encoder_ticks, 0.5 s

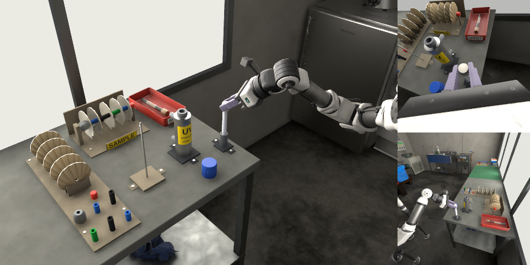R joints 63 51 -72 136 -145 90 36, 744 26 948, 75 15 -64, 19 -98 0, 21. Torso joints 614. Base. Camera 258 874 1572, 46 -66 -60, -82 -57 -1
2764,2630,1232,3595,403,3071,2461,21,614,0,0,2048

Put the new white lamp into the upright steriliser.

2645,2789,1427,3555,569,3179,2523,0,614,0,0,2048
